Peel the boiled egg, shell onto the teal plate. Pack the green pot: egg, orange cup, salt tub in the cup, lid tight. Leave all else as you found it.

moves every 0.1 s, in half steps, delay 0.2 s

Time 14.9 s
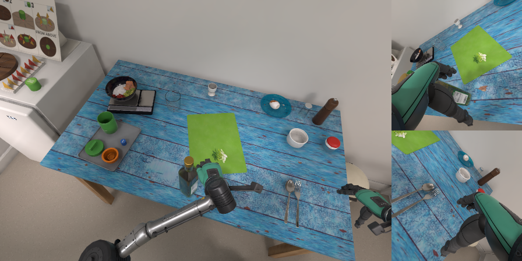C556 R641690299499600500486500599096t515488623i521606624m504606625r487607622l472604602e659583216 L522678315500600499514499401096t515512623i521394624m504394625r487393622l472396602e451654254

hold
Rt507504501i500503499m500501500
Rt537527501i501509496m500509499r500504499
Rt558557487i503525486m500522495r499513495l497504497
Rt549581466i505530479m500538483r497528485l494509493
Rt509586453i504527478m500535479r496530480l490516486
Rt485560464r496521484l491516485
Rt480530482i501505495l495508492
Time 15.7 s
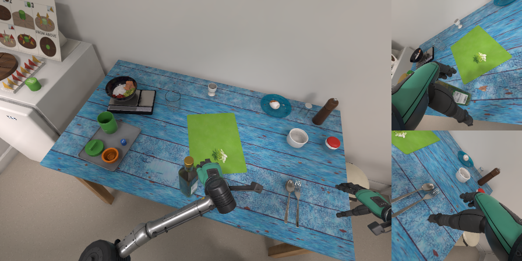C556 R641690299499600500486500599063t579557603i525632609m504639615r485628612l468609600e659584216 L522678315500600499514499401096t515512623i521394624m504394625r487393622l472396602e451654254

Ri499500500m501500500r499502498l498502497
Rt496494506i493477517m500474518r500489509l499499501
Rt492479512i490443526m500427519r503449521l502477513
Rt483465511i494422518m501401483r506410498l510438506
Rt471457500i498439505m502425453r507416458l515425476
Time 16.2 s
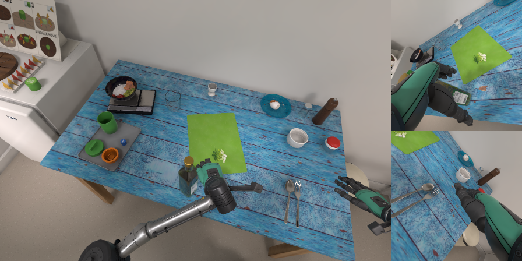C556 R641690299499600500486500599017t558597581i521624615m504635617r483635607l461617592e659584216 L522678315500600499514499401096t515512623i521394624m504394625r487393622l472396602e451654254

Rt473466494i500469498m502468455r504453450l511450456
Rt482479494
Rt491492496i500497499m500499494l503499486
Rt496497496i501496499m500500498r500501495l501500496
R497506527503502501500t498498498i501496499r500501496 L514494496
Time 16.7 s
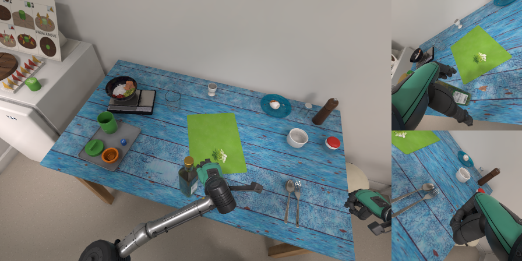C556 R641690299499600500486500599000t525547584i516554626m506544576r490539570l477538562e659584216 L522678315500600499514499401096t515512623i521394624m504394625r487393622l472396602e451654254

R495514572508506502500i500497499 L535484493
R496520601514508504500t499499499i500498499 L553478492
R496522609515508503500 L558478492
R492520611515508503500 L554478490
R489518610515508503500i500499500 L551476489
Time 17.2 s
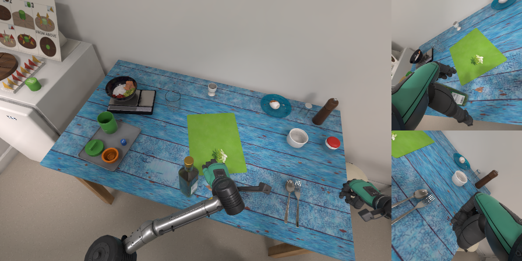C556 R641693315498600506491493599000t521545580i517548624m506544574r490540566l478538560e671604222 L530675313500600499513499401096t515512623i521394624m504394625r487393622l472396602e459653259

R491518609517510502500i500498500 L551476489
R494520610518510503500i500499500 L554476490e543476526
R496520609518510503500i500501500 L540482493e527474519
R494520610517510502500 L517492497e511484507
R489520610517508502500 L502498499
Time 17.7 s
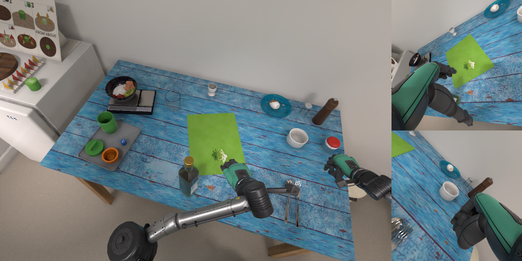C556 R639698345495598520499480598000t521545580i517547624m506544574r490540566l478538560e671647234 L544669310500600499513499401096t515512623i521394624m504394625r487393622l472396602e470648265

R488520611517508502500
R489518610517510502500i500502501
R491518609517510502500
R494514582513506499500
R496504537
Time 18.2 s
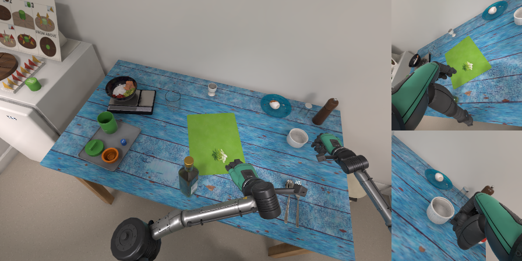C556 R637703375494594534508467594000t521544580i518547624m506544574r490540566l478538560e651666255 L545668310500600499514499401096t515512623i521394624m504394625r487393622l472396602e470648265

hold
hold
hold
hold
R501500502
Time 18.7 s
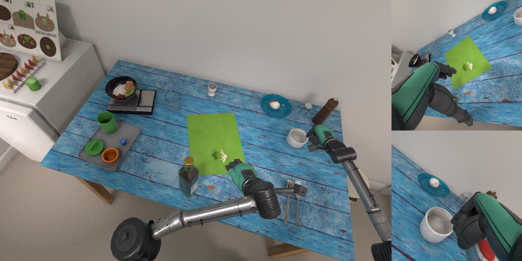C556 R636704383495593538510463592000t521544580i518548625m506544574r490540566l478538560e647667258 L545668310500600499514499401096t515512623i521394624m504394625r487393622l472396602e470648265

B505499503
B512497507
B519494512
B525492515
B531491518
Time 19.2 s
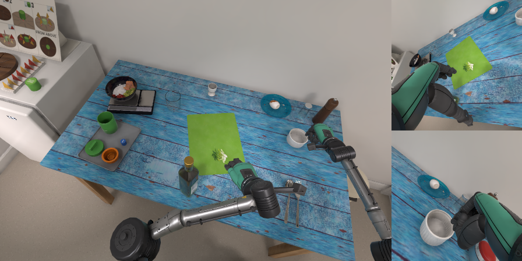C556 R634703387495592538509462592000t521544580i518548625m506544574r490540566l478538560e646667265 L544668313500600499515499401096t515512623i521394624m504394625r487393622l472396602e469648268

B534491521
B535490522
B535490521
B533491520
B528492518
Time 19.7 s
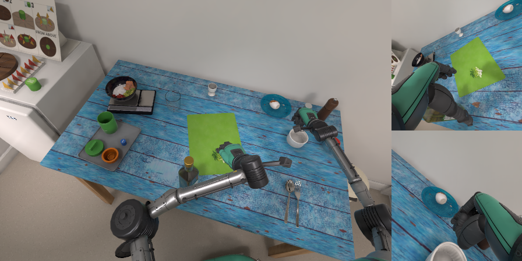C556 R622704412492592537502463593000t521544580i518548625m506544574r490540566l478538560e643667291 L537668331500600499522499403096t515512623i521394624m504394625r487393622l472396602e466648281

B523493514
B516495510
B509498505
hold
hold
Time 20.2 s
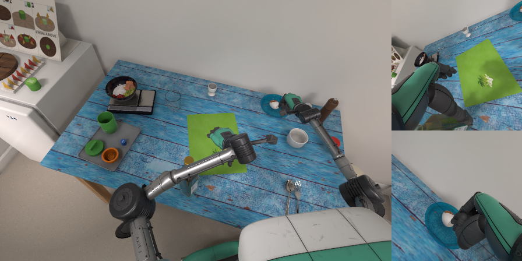C556 R612704429490593537497463593000t521544580i518548625m506544574r490540566l478538560e640667306 L531669344500600499527499404096t515512623i521394624m504394625r487393622l472396602e463648288

hold
hold
hold
hold
hold
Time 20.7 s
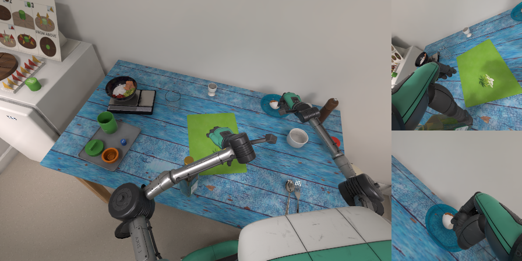C556 R612704428490592537497463593000t521544580i518548625m506544574r490540566l478538560e640667306 L531668343500600499527499404096t515512623i521394624m504394625r487393622l472396602e463648288

hold
R503536505
R507570512
R507572512
R507552508
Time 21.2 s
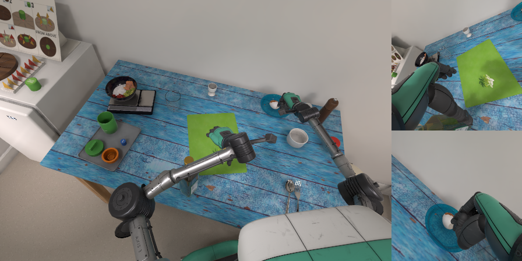C556 R612709429490593537497463593000t521544580i518548625m506544574r490540566l478538560e637668307 L531668343500600499527499404096t515512623i521394624m504394625r487393622l472396602e463648288

R504538502
R501528497
R492516486
R485506474
R480500470
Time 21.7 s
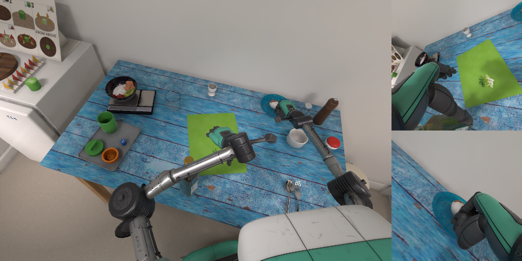C556 R613721430490592537497463593000t521544580i518548625m506544574r490540566l478538560e633670308 L531668343500600499527499404096t515512623i521394624m504394625r487393622l472396602e463648288

R478498466
R472498463497498502500
R470498464495496503500
R482500476497496502500
hold
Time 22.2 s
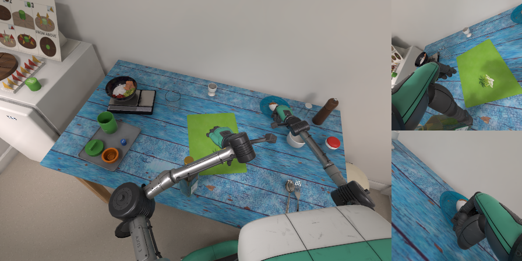C556 R607722422489593536496464593000t521544580i518548625m506544574r490540566l478538560e638675301 L531668343500600499527499404096t515512623i521394624m504394625r487393622l472396602e463648288

hold
hold
Ri499499500
hold
hold
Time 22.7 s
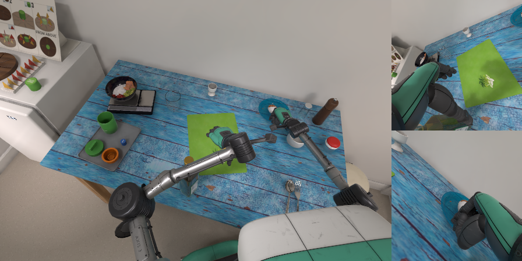C556 R605722420488593535495465593000t521544580i518548625m506544574r490540566l478538560e638675300 L531668343500600499527499404096t515512623i521394624m504394625r487393622l472396602e463648288

Ri500499500
R494498494i500498499
R485498481498498501500i500499500
R476500470497496502500
R470500464495496503500
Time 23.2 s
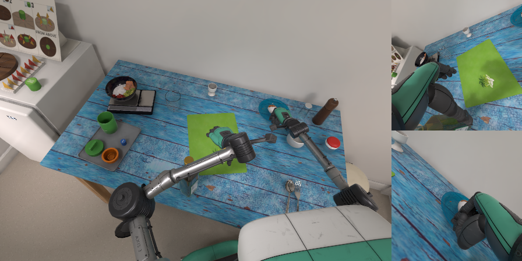C556 R604722419488593535495465593000t521544580i517546624m506544574r490540566l478538560e639676299 L531668343500600499527499404096t515512623i521394624m504394625r487393622l472396602e463648288

R467500459495496503500
R467498454495496503500i499501500
R468500452495496503500
R469500451495496503500i499502501e520500479
R475500448495496503500i500502501
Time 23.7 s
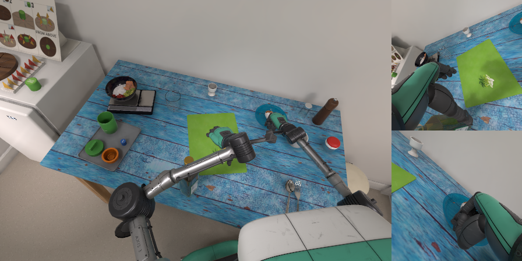C556 R596722408485594530493468595000t521544580i517546624m506544574r490540566l478538560e643678293 L531668343500600499527499404096t515512623i521394624m504394625r487393622l472396602e463648288

R480500445495494503500
R483500443495494503500
R488500442493494504500
R492500442492494502500
R497498442494496501500
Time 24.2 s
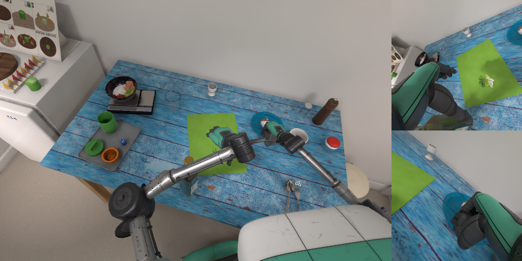C556 R590722393481595525489472595000t521544580i517548625m506544574r490540566l478538560e649677285 L531668343500600499527499404096t515512623i521394624m504394625r487393622l472396602e463648288

R496498440495496503500
R496500440493494504500
R496500440493494504500
R497500442495496503500
R497500442495496503500
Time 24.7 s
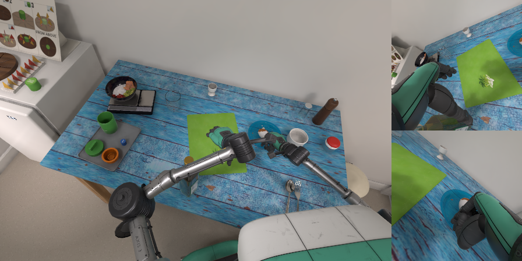C556 R588722377478596519486477596000t521544580i517548625m506544574r490540566l478538560e657673277 L531668343500600499527499404096t515512623i521394624m504394625r487393622l472396602e463648288

R494500441494494501500
R494500441494494501500
R495498443493496504500i499499500
R496498445493496504500
R496500449495496503500
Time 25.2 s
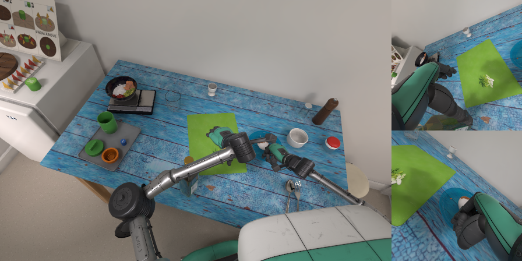C556 R587722361475596514482481597000t521544580i517548625m506544574r490540566l478538560e664667270 L531668343500600499527499404096t515512623i521394624m504394625r487393622l472396602e463648288

R496500454497496502500i500499500
R497500458496496500500
R495500464496496500500e511480491
R496500470
R499494482498498501500i500501500
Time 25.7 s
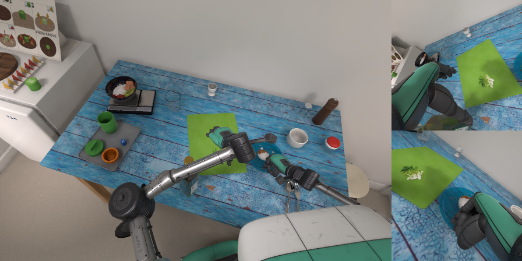C556 R586722348473596509479485597000t521544580i517547624m506544574r490540566l478538560e667662264 L531668343500600499527499404096t515512623i521394624m504394625r487393622l472396602e463648288

R501482497
R501464506
R502448508
R503438512
R506428527
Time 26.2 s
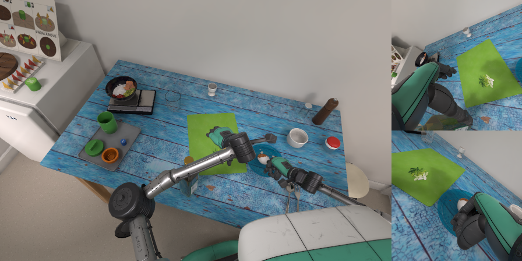C556 R586716346472596508478486596000t521544580i518546624m506544574r490540566l478538560e670656265 L531668343500600499527499404096t515512623i521394624m504394625r487393622l472396602e463648288

R508438530
R503466517
hold
hold
hold
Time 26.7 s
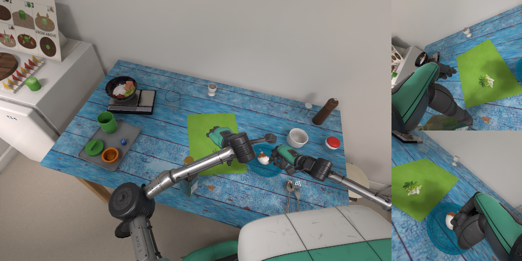C556 R587703350472596507478486597000t521544580i518546624m506544574r490540566l478538560e671649269 L531668343500600499527499404096t515512623i521394624m504394625r487393622l472396602e463648288

hold
Li501500500r500507501l500501501
Li502500500m501500500r500533498l502518507
Li502500500m502500500r501561474l505549500
Lr502554453l507562474
Lr500528451l504542454
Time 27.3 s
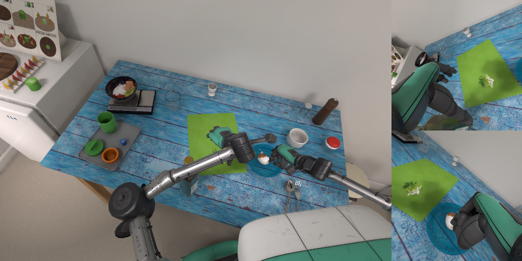C556 R587703350472596508478486596000t521544580i518546624m506544574r490540566l478538560e671650269 L531668343500600499527499404096t515512623i523395624m505394625r490432617l474419609e463648288

Lr501507474l502515462
Lr501501493l500499482
Lr501500498l500499494
Lr500500498l500499497 B496500498
Lr500499496l501500498 B485499491
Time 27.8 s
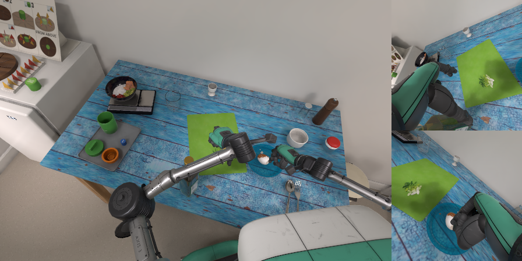C556 R587703350472596508478486597000t521544580i518546624m506544574r490540566l478538560e671650269 L531668343500600499527499404096t515512623i523394624m506394625r490460570l478461562e463648288

B469498482
R504494491501500502500 Lr500500498 B458497476
B455497474
R503496494 B461498478
B476499486
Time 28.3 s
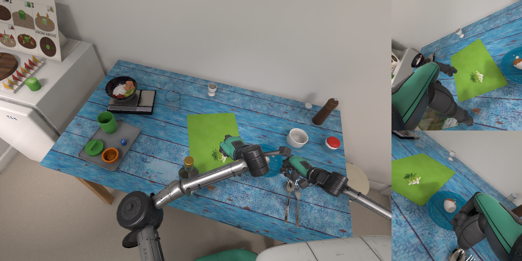C556 R600703332472596509484486598000t521544580i518546624m506544574r490540566l478538560e679650245 L545668328500600499521499402096t515512623i523394624m506394625r490460566l479461560e473648278

B492497494
B499491493
B497481485
B491472476
B487464471
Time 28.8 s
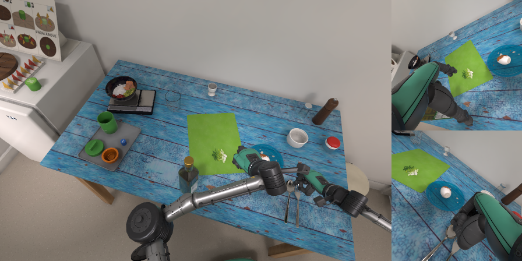C556 R610703325473596510489487598000t521544580i518546624m506544574r490540566l478538560e686650234 L554669325501600498517498401096t515512623i523394624m506394625r490460566l479461560e481648276

B485460468
B486461468
B488465470
B491470475
B493478482
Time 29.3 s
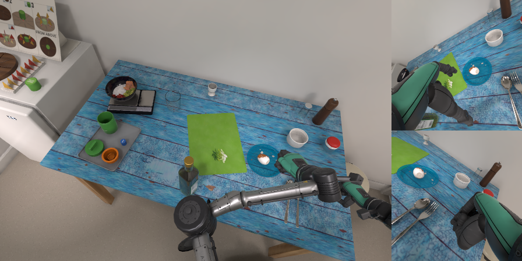C556 R646703313474596514500486599000t521544580i518546624m506544574r490540566l478538560e709650215 L590668319500600499505499400096t515512623i523394624m506394625r490460566l479461560e511648281

B496489490
hold
hold
hold
hold
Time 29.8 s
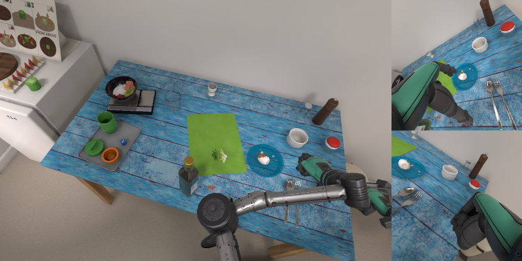C556 R655703310475596515504486599000t521544580i518546624m506544574r490540566l478538560e715650209 L599668317500600499502499400096t515512623i523394624m506394625r490460566l479461560e520648282

hold
hold
hold
hold
hold
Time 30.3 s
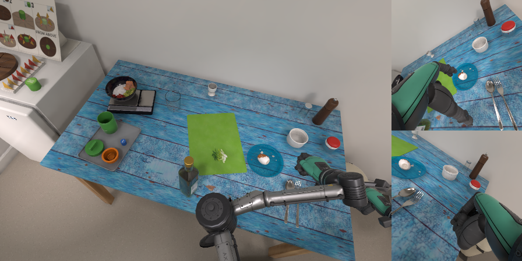C556 R655703310475596514504486599000t521544580i518546624m506544574r490540566l478538560e715650209 L600668317500600499501499400096t515512623i523394624m506394625r490460566l479461560e520648282

R497500502500498500500 L499502503500498500500i500502501
R479502516507490500500 L490518519502490496500t500494501i500509501m500506500
R463504533512484500500e504490546 L482536536504480491500t500489501i500513501m500512500
R455504542513480499500e491532540 L474546547505474488500t500492501i501507500m500512500
R442504552517474502500e474572536 L468554557505468485500t500494500i501504500m500505500
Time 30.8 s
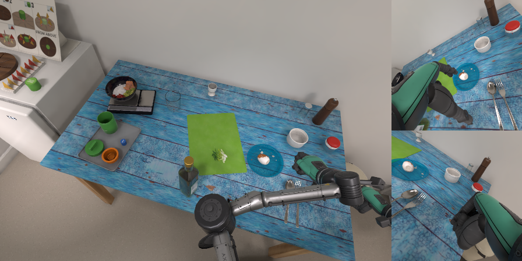C556 R651703313474595517497482598000t521544580i518546624m506544574r490540566l478538560e716648215 L598672321503600501509500400089t515506624i523404626m506400625r490460566l479461560e518650281

R430506559520470502500 L466564566509464483500i500501500
R423506563523468500500 L466568570509462483500t500486501i499507500m500505500r500500498l500500498
R421508564524466502500 L465570571509460483500t500497500i499500500m500501500r500499500l500500499
R422506565524466502500 L465568571511460482500t500488500i500505500m500507499r500499499l500500499
R425506566524466502500 L464568569511460482500t500505500i501498500m500499500r500500501l500500501e506526490
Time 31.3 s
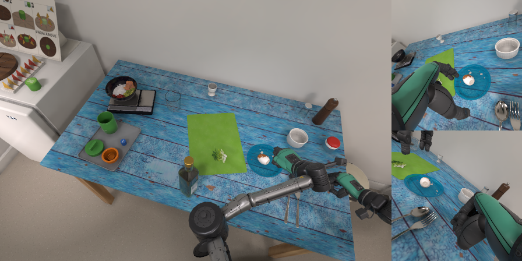C556 R632705329467591525471465589000t521544580i518546624m506544574r490540566l478538560e707667228 L590689339516598510542502409069t515494625i523410626m506408625r490460565l479461559e516659277

R427506565523468500500 L464568569508460482500t500505500e512522493
R427508565522468501500 L467566567508462482500e520522495
R429508566522468501500 L479542544507476489500
R432506567522470501500e433518568 L493514516
R429506566523470500500
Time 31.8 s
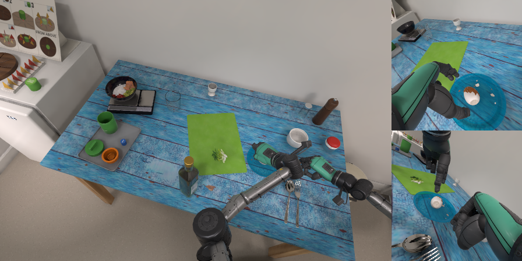C556 R612707347458585531446449567000t521544580i518546624m506544574r490540566l478538560e695670249 L582706357525594523569500427074t515498625i524409626m506408625r490460566l479461559e519665275

R427508561522468501500 L501498497
R450506541515478503500
R478500515
R498498501
hold
